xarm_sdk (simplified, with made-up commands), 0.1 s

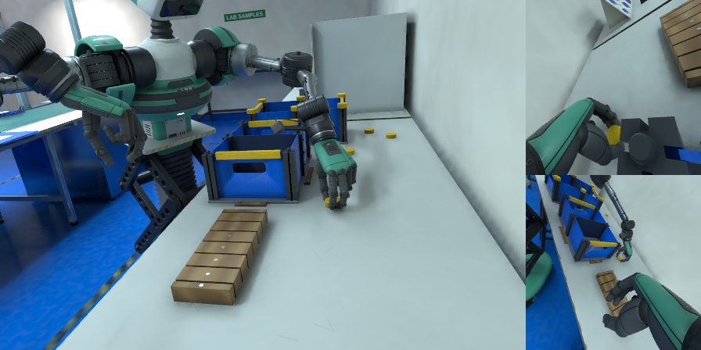R 446 -386 1008, -1 -1 -100, 38 92 -1, 21, tips 15 28 125, 24 64 126, 7 65 125, -10 40 66, -21 39 60. L 643 -11 815, 0 0 -100, -87 48 0, 29, tips 15 -24 124, 24 -66 125, 7 -69 125, -10 -40 65, -21 -39 59. Base. Camera 1079 -660 1184, -66 66 -35, 73 68 -10
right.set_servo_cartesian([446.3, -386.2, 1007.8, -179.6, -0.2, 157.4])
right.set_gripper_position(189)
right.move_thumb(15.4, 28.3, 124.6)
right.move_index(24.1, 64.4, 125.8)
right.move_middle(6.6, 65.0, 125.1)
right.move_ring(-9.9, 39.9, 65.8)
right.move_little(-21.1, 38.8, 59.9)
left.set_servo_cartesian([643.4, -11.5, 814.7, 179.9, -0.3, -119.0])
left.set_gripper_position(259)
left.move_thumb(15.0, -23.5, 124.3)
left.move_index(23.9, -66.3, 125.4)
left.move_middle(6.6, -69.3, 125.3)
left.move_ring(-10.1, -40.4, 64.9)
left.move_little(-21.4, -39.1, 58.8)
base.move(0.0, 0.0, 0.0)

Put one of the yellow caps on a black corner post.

right.set_servo_cartesian([446.4, -386.3, 1007.8, -179.6, -0.3, 157.4])
right.set_gripper_position(195)
right.move_thumb(15.5, 28.0, 124.7)
right.move_middle(6.6, 64.4, 125.1)
right.move_ring(-10.0, 40.0, 65.8)
right.move_little(-20.9, 39.2, 59.6)
left.set_servo_cartesian([643.6, -11.6, 823.8, 179.8, -0.3, -119.0])
left.set_gripper_position(119)
left.move_thumb(15.9, -34.9, 121.8)
left.move_index(23.1, -61.9, 124.0)
left.move_middle(6.1, -63.1, 123.5)
left.move_ring(-10.1, -40.2, 62.0)
left.move_little(-20.4, -39.5, 55.9)
base.move(0.0, 0.1, 0.0)
